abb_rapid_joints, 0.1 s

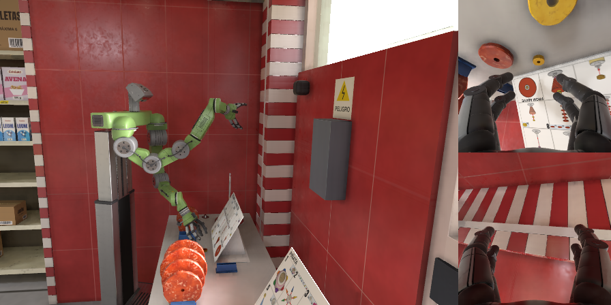R joints -19 55 50 44 72 -98 9, 647 178 772, 44 86 -26, 12 23 97, 126, tips 18 -74 147, 18 74 147, -18 74 147, -18 -74 147. L joints -49 -20 50 60 -5 -73 -25, 469 -109 97, 59 -12 -80, 19 98 0, 70, tips 18 43 147, 18 -43 147, -18 -42 147, -18 42 147. Torso joints 772. Base. Camera 919 -1637 864, -18 97 -17, 98 19 1
T_ROB_R: MoveAbsJ [-19.5,54.5,49.8,44.4,71.8,-97.9,9.0], vmax, fine, tool0;
T_ROB_R: g_MoveTo 126.1;
T_ROB_R: Set_thumb [18.4,-73.9,146.7];
T_ROB_R: Set_index [18.4,73.7,146.7];
T_ROB_R: Set_middle [-18.4,73.7,146.7];
T_ROB_R: Set_ring [-18.4,-73.7,146.7];
T_ROB_L: MoveAbsJ [-49.2,-19.7,50.4,59.5,-4.8,-72.6,-25.3], vmax, fine, tool0;
T_ROB_L: g_MoveTo 70.2;
T_ROB_L: Set_thumb [18.0,42.9,147.0];
T_ROB_L: Set_index [18.4,-43.3,146.8];
T_ROB_L: Set_middle [-18.4,-42.4,146.9];
T_ROB_L: Set_ring [-18.4,42.1,147.0];
Set_torso [771.6];
Set_base [0.0,0.0,0.0];

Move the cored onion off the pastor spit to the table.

T_ROB_R: Set_thumb [18.4,-73.8,146.7];
T_ROB_R: Set_index [18.4,73.6,146.7];
T_ROB_R: Set_middle [-18.4,73.6,146.7];
T_ROB_R: Set_ring [-18.4,-73.6,146.7];
T_ROB_L: MoveAbsJ [-45.6,-25.9,55.8,63.7,-0.9,-82.4,-18.7], vmax, fine, tool0;
T_ROB_L: g_MoveTo 53.9;
T_ROB_L: Set_thumb [18.0,38.0,146.0];
T_ROB_L: Set_index [18.4,-27.3,144.8];
T_ROB_L: Set_middle [-18.4,-23.4,143.9];
T_ROB_L: Set_ring [-18.4,24.1,144.0];
Set_base [0.1,0.1,0.0];
